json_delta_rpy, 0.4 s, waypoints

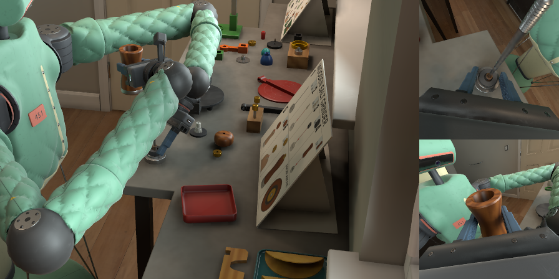R 418 -34 300, -68 70 -19, 72 70 0, 48. L 458 16 38, -39 -59 -71, -83 56 0, 46. Camera 902 -1561 1020, -16 85 -50, 98 19 2

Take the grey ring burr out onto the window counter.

{"right": {"position": {"x": -0.3, "y": 0.5, "z": 0.0}, "rotation": {"roll": 0.1, "pitch": 0.0, "yaw": 0.1}, "grip": 0.34}, "left": {"position": {"x": 0.0, "y": 0.0, "z": 8.0}, "rotation": {"roll": 0.0, "pitch": -0.1, "yaw": 0.0}, "grip": 0.25}}
